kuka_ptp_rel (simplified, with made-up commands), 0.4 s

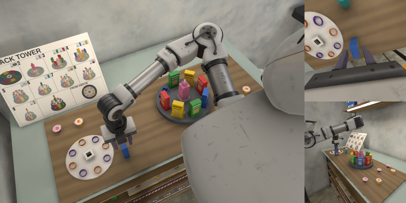R joints 21 107 -94 127 -78 77 109, 522 260 91, 0 0 -100, -8 -100 0, 44. Torso joints 603. Base. Camera 82 297 862, 58 -22 -78, -42 -91 -6

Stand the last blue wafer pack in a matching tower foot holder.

PTP_REL {A1 -0.47, A2 -0.75, A3 -1.77, A4 0.16, A5 -1.67, A6 -0.99, A7 0.50}
